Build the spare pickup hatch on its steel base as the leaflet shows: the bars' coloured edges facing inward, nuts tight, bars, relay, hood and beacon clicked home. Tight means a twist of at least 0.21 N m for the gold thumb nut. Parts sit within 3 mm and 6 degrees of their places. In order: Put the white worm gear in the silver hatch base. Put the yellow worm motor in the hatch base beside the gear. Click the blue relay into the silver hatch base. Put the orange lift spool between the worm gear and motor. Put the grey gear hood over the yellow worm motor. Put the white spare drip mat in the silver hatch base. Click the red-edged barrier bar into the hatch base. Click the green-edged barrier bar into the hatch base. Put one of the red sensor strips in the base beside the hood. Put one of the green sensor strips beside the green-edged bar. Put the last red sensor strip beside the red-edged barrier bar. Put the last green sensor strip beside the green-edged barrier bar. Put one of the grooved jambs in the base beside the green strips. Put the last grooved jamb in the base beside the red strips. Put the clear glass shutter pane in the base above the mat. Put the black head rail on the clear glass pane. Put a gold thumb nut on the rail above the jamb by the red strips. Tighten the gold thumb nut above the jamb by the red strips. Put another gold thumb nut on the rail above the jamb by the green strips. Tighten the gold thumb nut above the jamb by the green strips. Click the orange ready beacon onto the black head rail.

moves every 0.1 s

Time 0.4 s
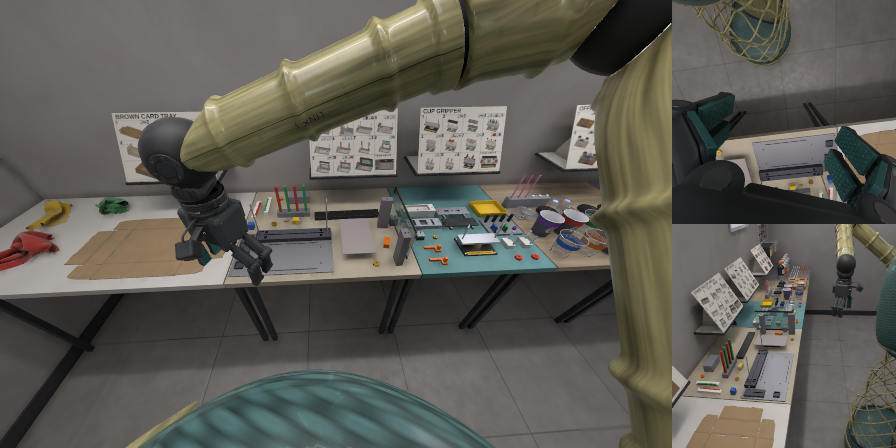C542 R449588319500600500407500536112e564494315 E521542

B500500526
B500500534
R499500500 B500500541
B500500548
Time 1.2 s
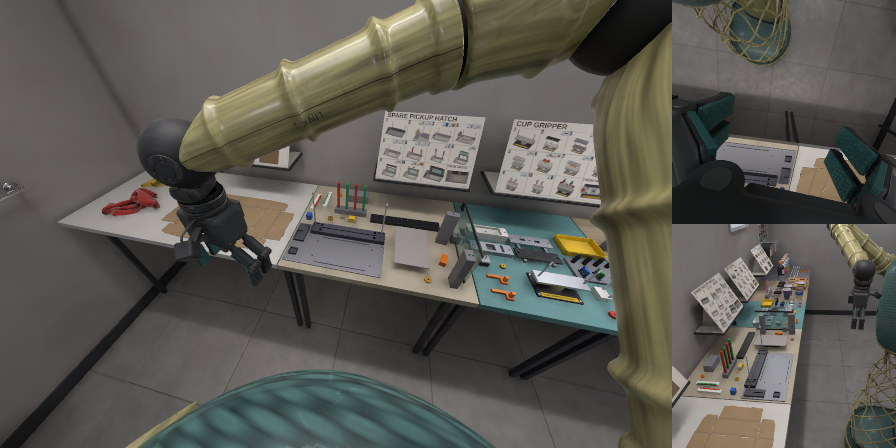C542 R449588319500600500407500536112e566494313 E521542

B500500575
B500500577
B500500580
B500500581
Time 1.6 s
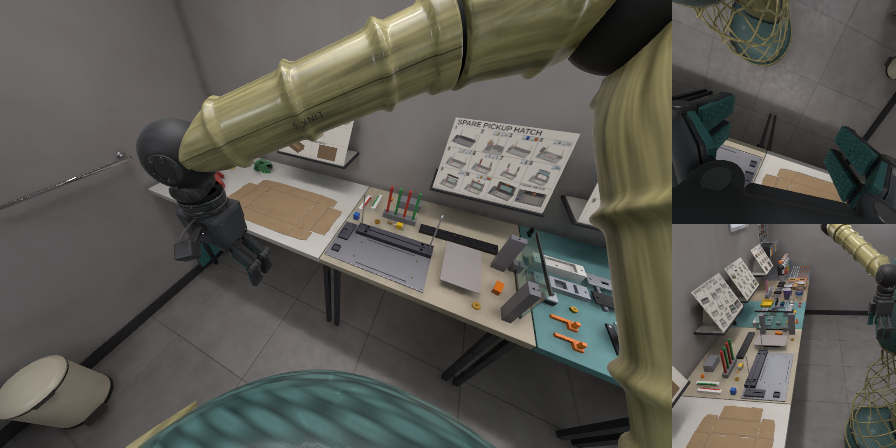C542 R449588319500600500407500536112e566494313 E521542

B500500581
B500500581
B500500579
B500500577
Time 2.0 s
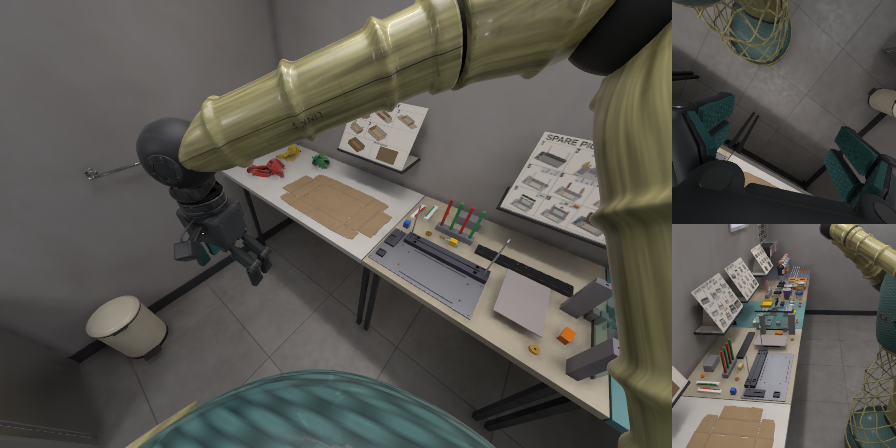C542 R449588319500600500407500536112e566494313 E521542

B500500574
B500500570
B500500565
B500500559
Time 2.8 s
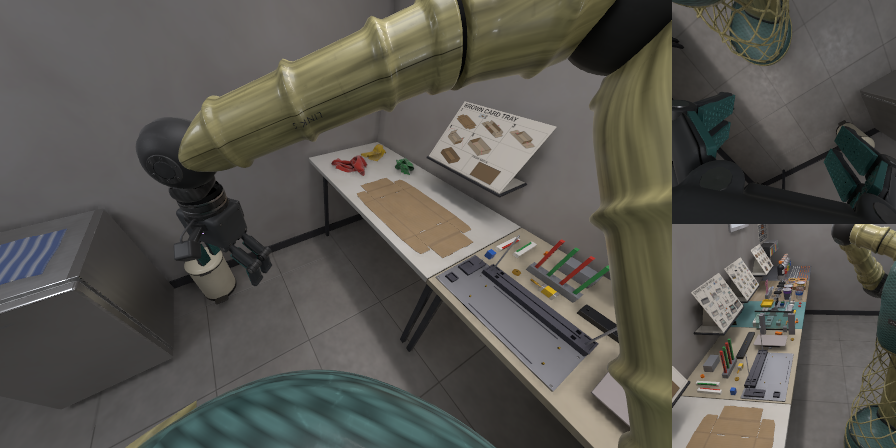C542 R449588319500600500407500536112e564494314 E521542

B500500524
B500500515
R501500500 B500500507
B504500502
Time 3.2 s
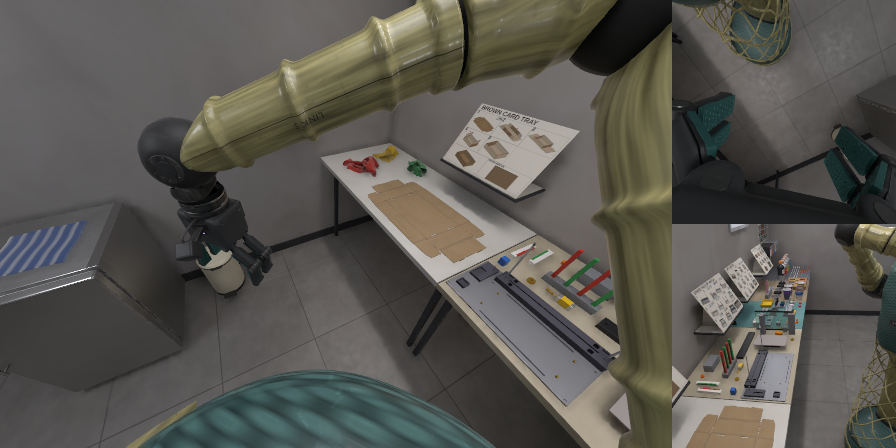C542 R449588319500600500407500536112e563494315 E521542

B512500500
B522500499
B532500499
B541500499
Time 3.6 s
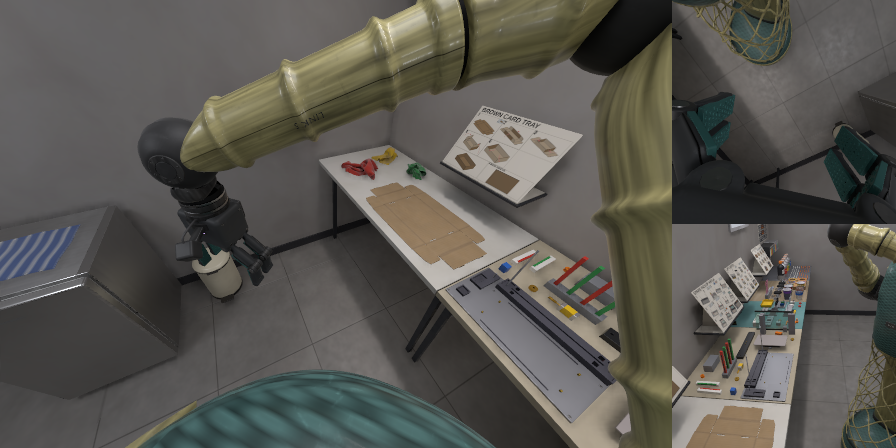C542 R449588319500600500407500536112e563494313 E521542

B548500499
B555500499
B560500499
B563500499
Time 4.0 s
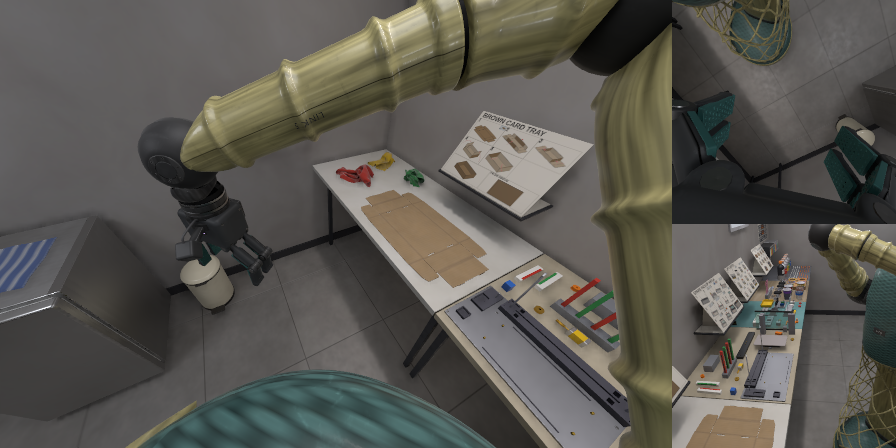C542 R449588319500600500407500536112e563494315 E521542

B565500500
B566500500
B564500499
B561500499
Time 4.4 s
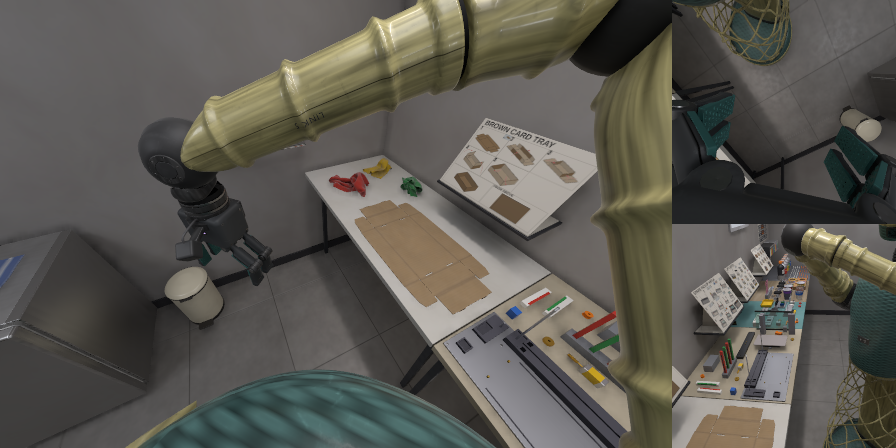C542 R449588319500600500407500536112e563494315 E521542

B555500500
B548500500
B541500500
R499499498 B533500500
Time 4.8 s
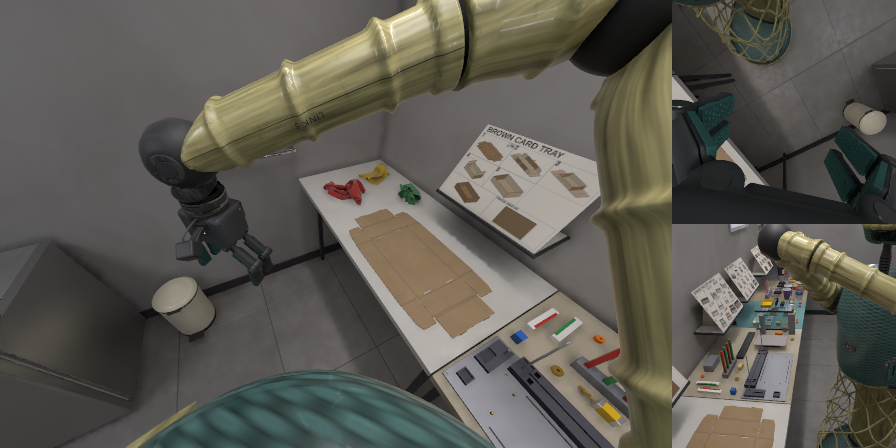C542 R449588319500600500407500536112e563494313 E521542

B523500500
B513500500
B504500498
B500500492
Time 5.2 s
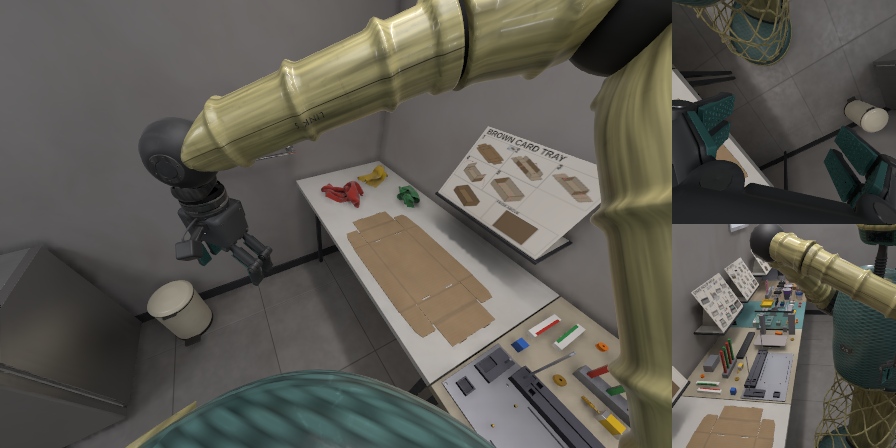C542 R449588319500600500407500536112e563494315 E521542

B499500483
B499500473
R502500501 B500500464
B500500455
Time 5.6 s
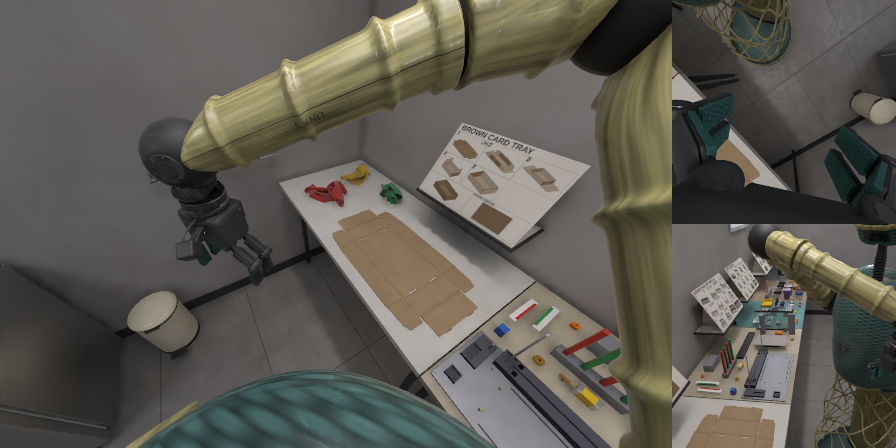C542 R449588319500600500407500536112e562494316 E521542

B499500447
B499500440
B500500435
B500500429
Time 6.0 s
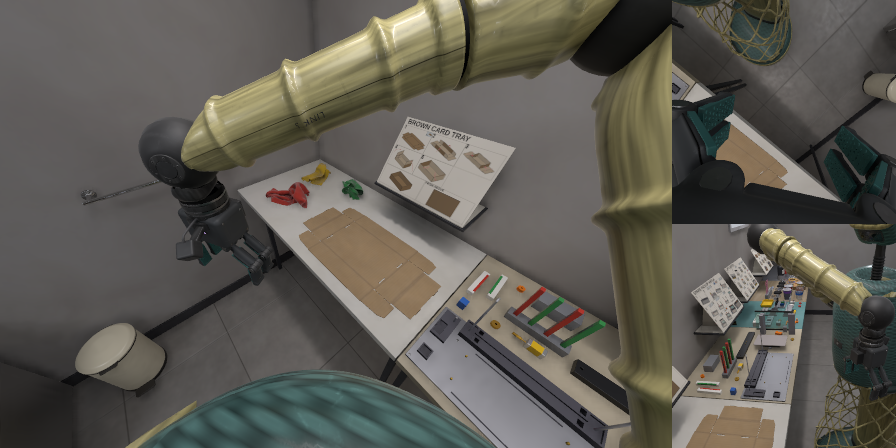C542 R449588319500600500407500536112e561494317 E521542

R501500501 B500500425
B500500423
B500500421
B500500420
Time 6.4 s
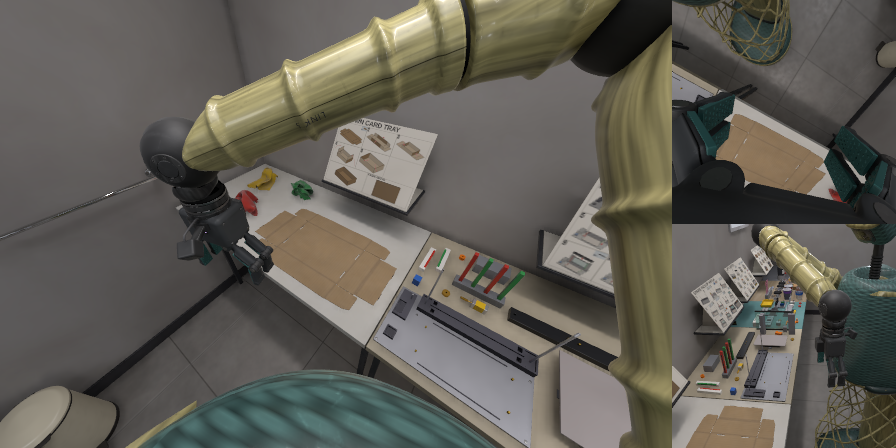C542 R450588320500600500407500536112e564494315 E521542

B500500420
B500500423
B500500426
B500500431
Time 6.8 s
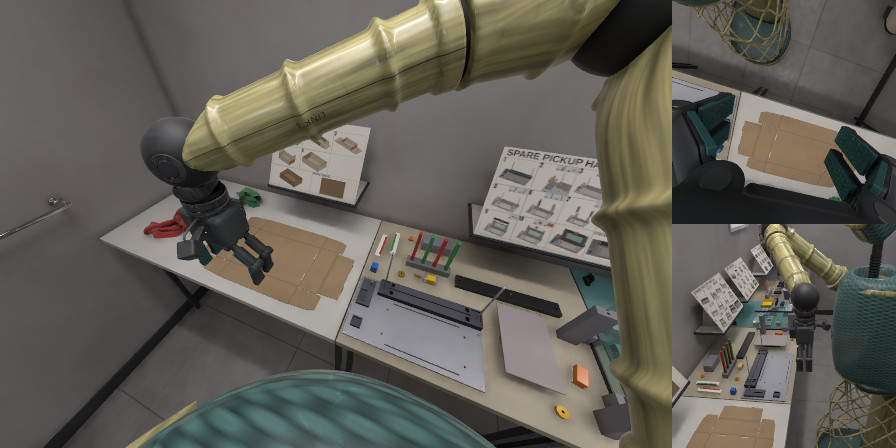C542 R450588320500600500407500536112e561494317 E521542

B500500436
B500500443
B500500450
R499500499 B500500457
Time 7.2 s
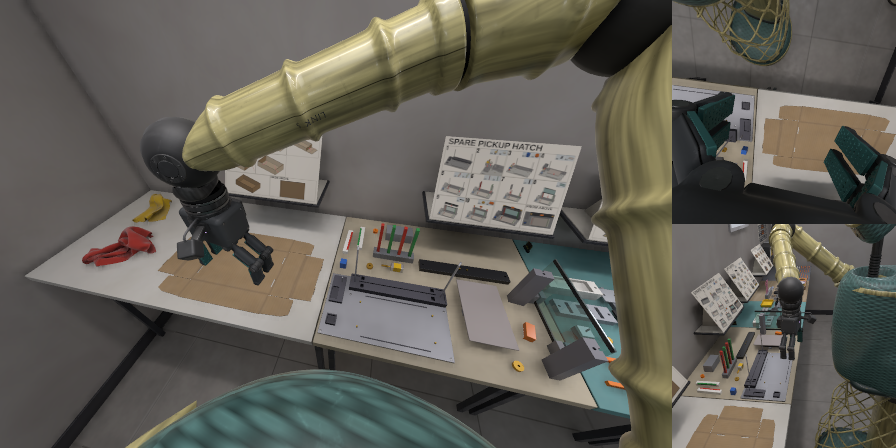C542 R449588320500600500407500536112e562494316 E521542

B500500466
B500500476
R499500500 B500500485
R498500500
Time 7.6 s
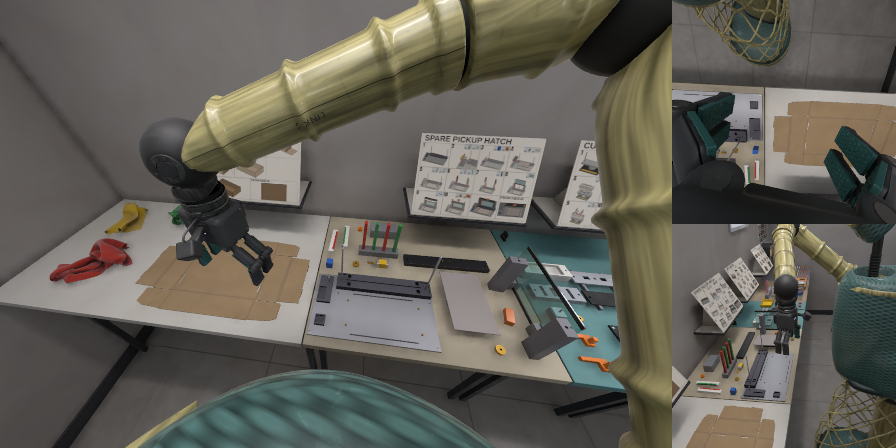C542 R449588319500600500407500536112e563494315 E521542

hold
hold
R500500500
hold
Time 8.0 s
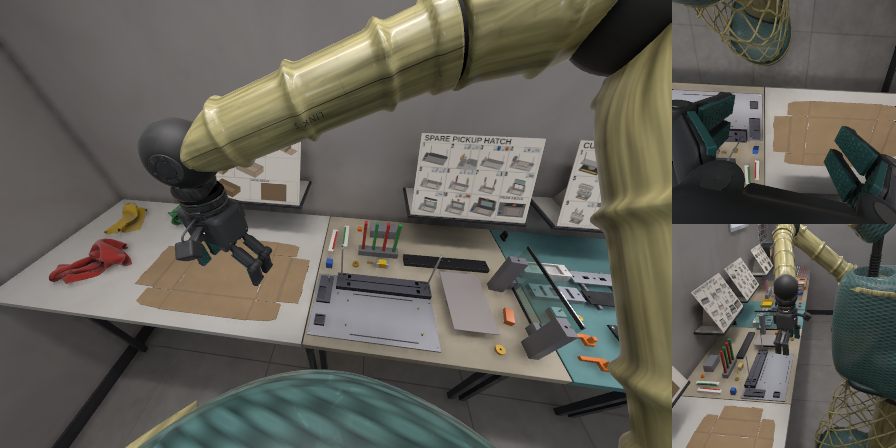C542 R449588319500600500407500536112e563494315 E521542

hold
hold
E497501
E479504
E448510
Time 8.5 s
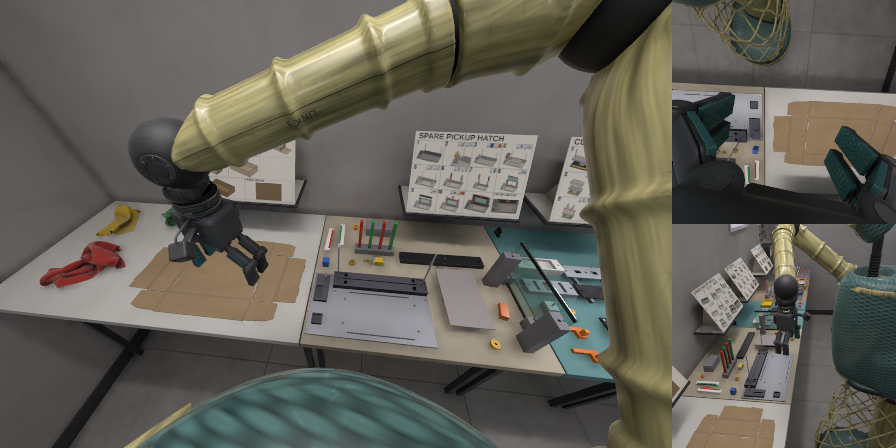C542 R445588317500600500405500532112e559494318 E518543

E417515
E399519
E401518
E424514
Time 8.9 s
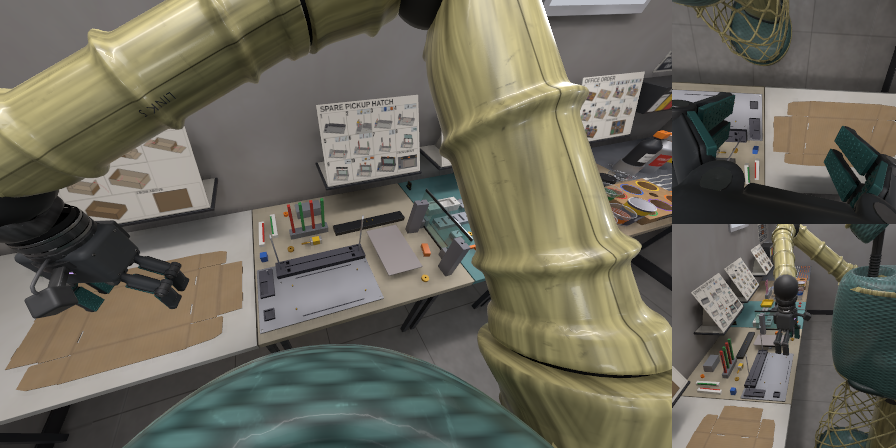C546 R417586293500600500400500496112e524493335 E498547

hold
hold
hold
hold
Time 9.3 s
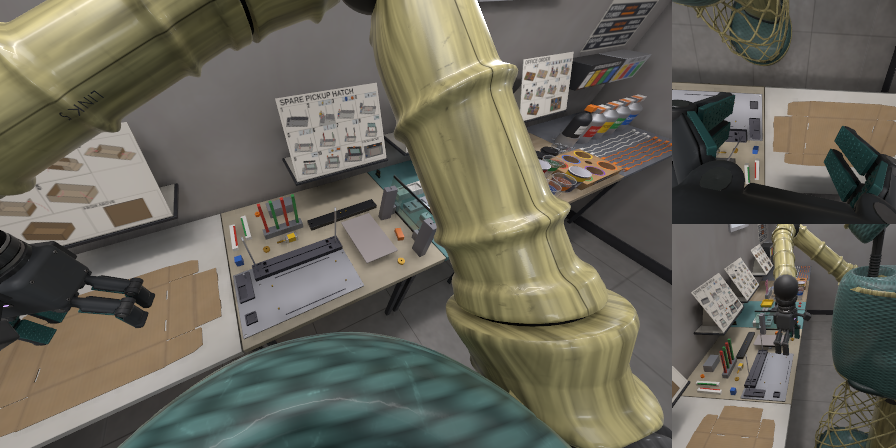C548 R409586281500600500402500481112e508492338 E489548

hold
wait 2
R511499513500504500500
R523498527500509500500
R533498540500514500500
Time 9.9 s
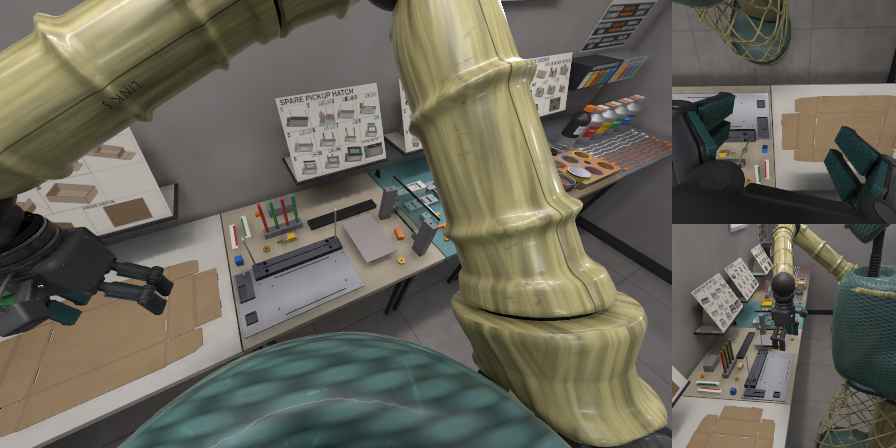C548 R416585289500600500400500490112e515492341 E489548

R539498547500518500500e553494511
R541499549500520500500e556494509
R541500549500522500500e556495506
R540500549500523499500
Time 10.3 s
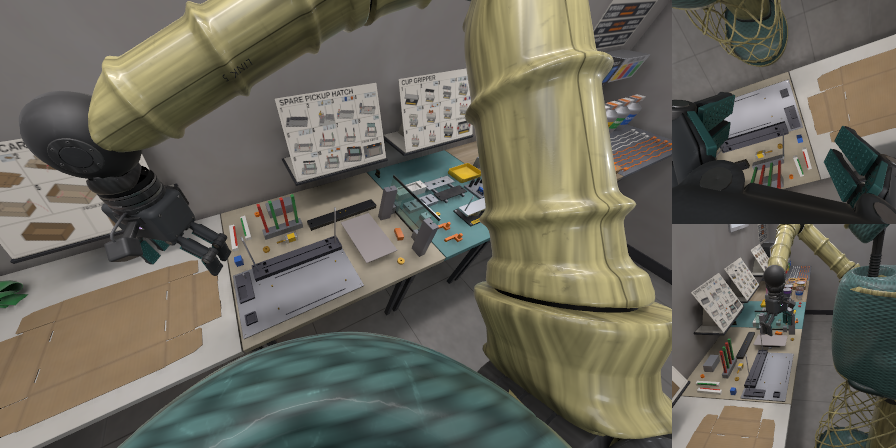C548 R431586308499600500402499518112e539490345 E489548

R541499549500524499500
R541499550501526499500
R541499549501527499460
R540499549501527499460
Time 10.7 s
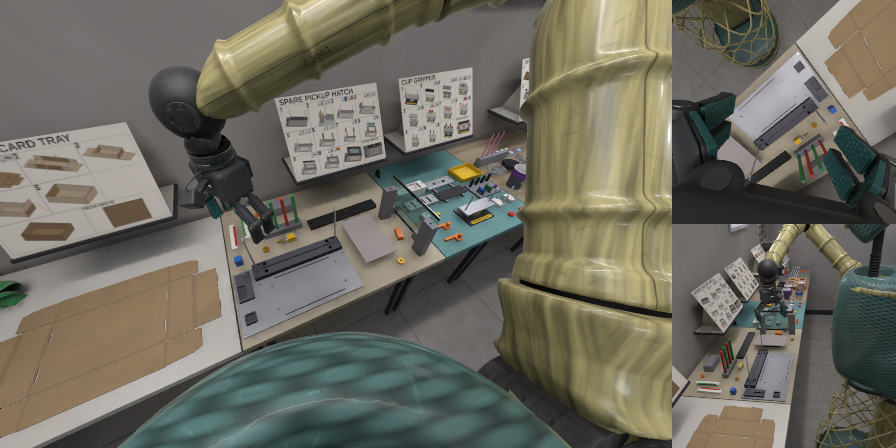C548 R452585332499600499419500558104e562490345 E489548

R540499550501528499460
R540500550500529499460e540498489
R541500550500529499472e537499488
R541499550501529499500e535501490
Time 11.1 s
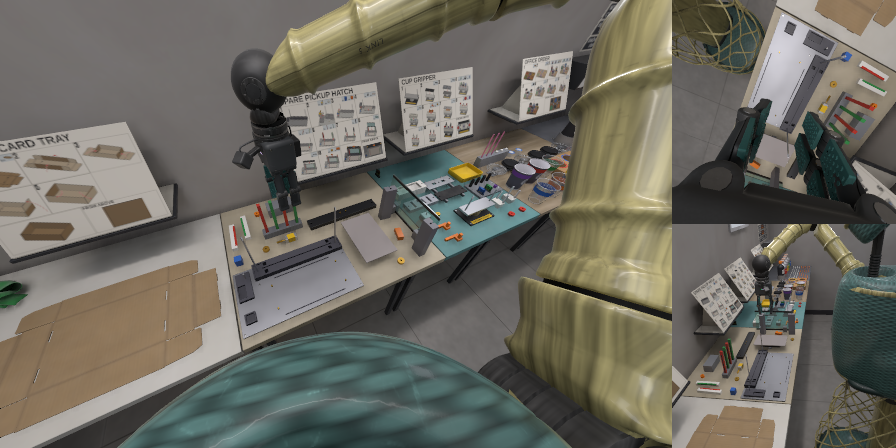C548 R470585355500600499451501587042e581490342 E489548

R540500549501530499500e531501491
R540502550501530499500
R539504550501530499500
R539505550501530499500
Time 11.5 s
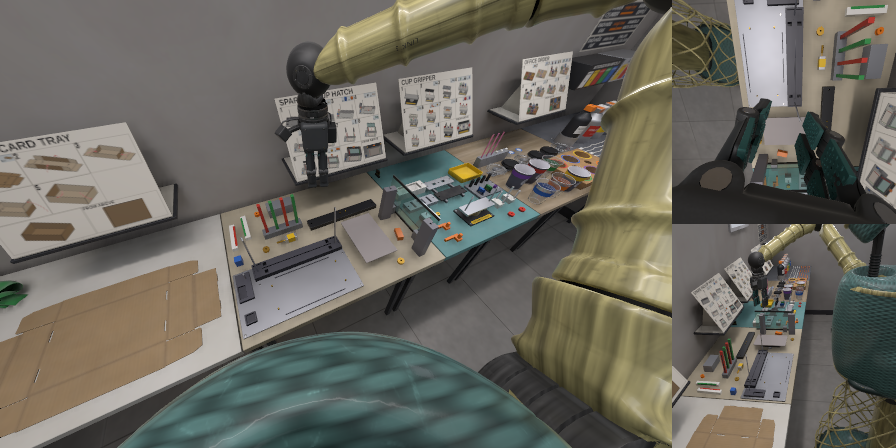C548 R488587376500600499495501600042e594492338 E489548

R540506550501530499500
R540508550501529499500
R540510550501528499500
R539512549502527499500
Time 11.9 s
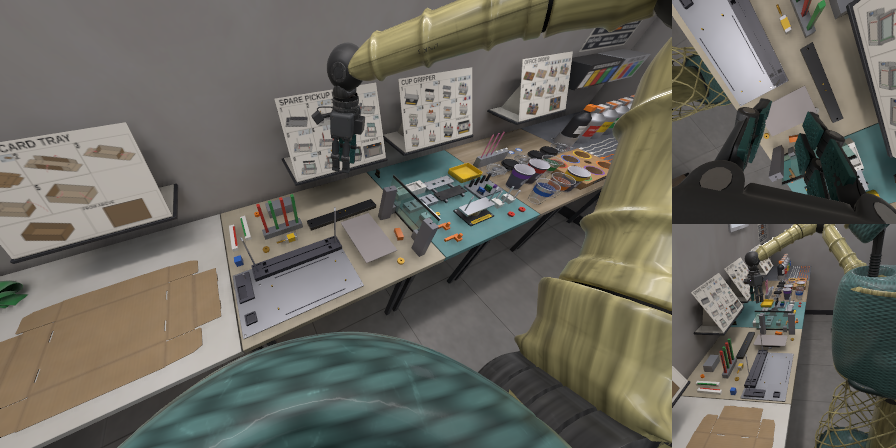C548 R506592398500600499538501592042e602496338 E489548

R539515549502527499500
R538520547501526500500
R536525546501525500500
R534531544501523499500
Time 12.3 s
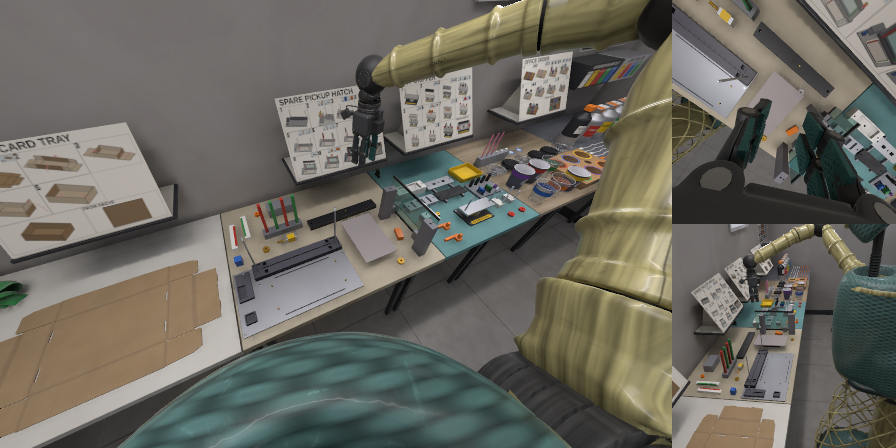C548 R523602418499600499570501571042e605502341 E489548

R531537540501522499500
R525545533501521499500e493518516
R519550525501518499500e490518517
R511545515502514500500
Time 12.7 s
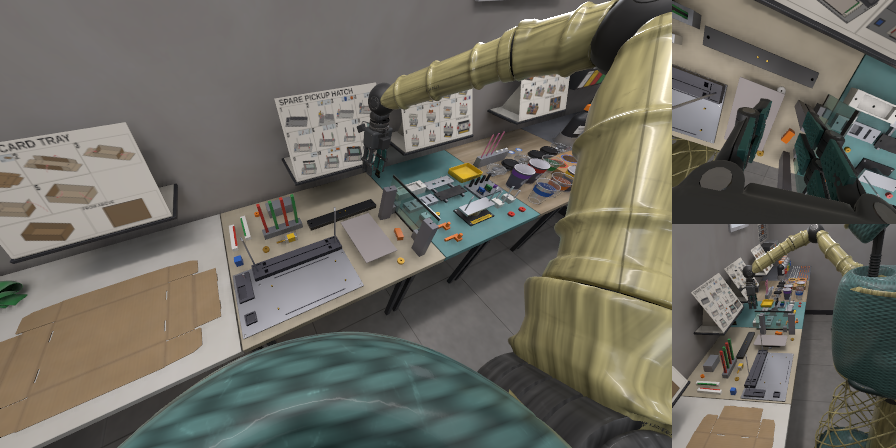C548 R534622431500600499588501547042e602510348 E489548

R504534507502510500500
R500518502
hold
hold
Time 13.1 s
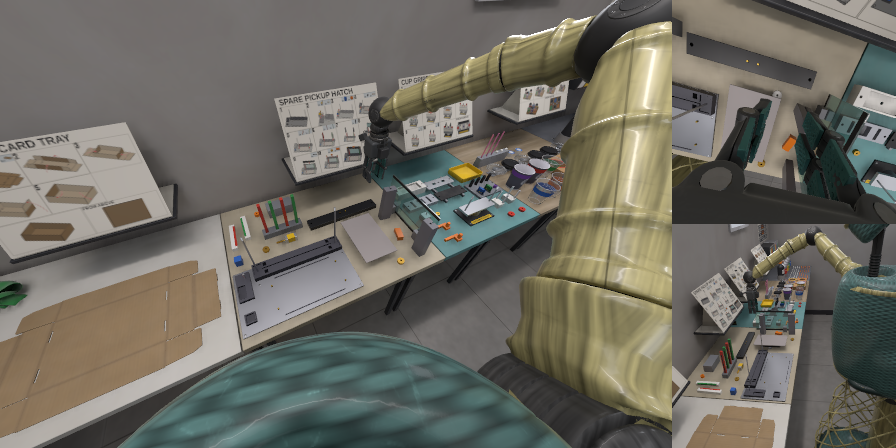C548 R534629432500600500591500542042e601514351 E489548

hold
hold
hold
R492512502
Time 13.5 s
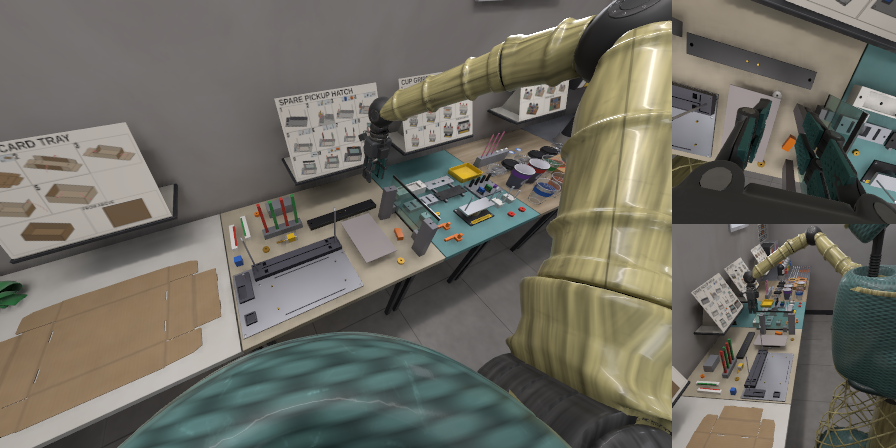C548 R534629433500600500591500542042e601514351 E489548

R486528503
R486546503
R491558503
R496563501
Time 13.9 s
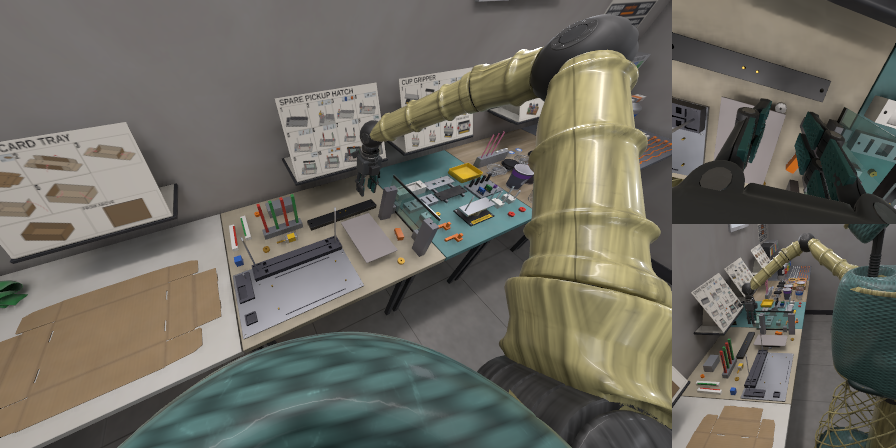C548 R530648434500600500591500542042e595523358 E489548

R498561500e486531518
R499550500e488526514
R499536499e491520510
R499518499
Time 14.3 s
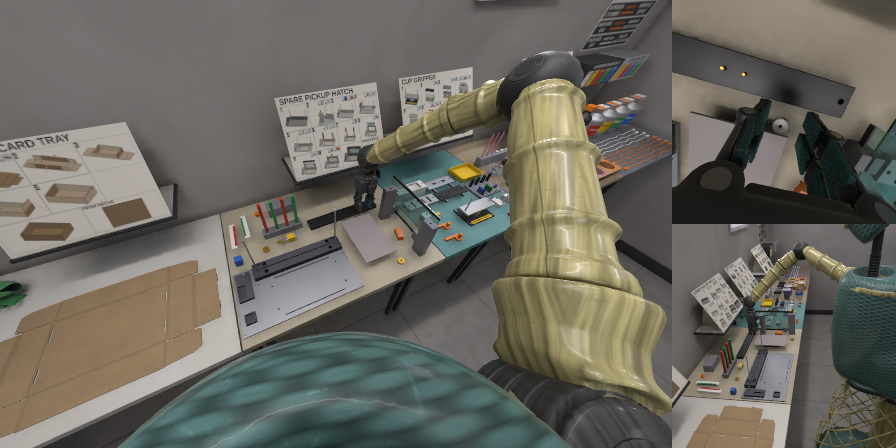C548 R529671434500600500591500542042e589535364 E489548

R500505499
hold
hold
R499504501500501500500
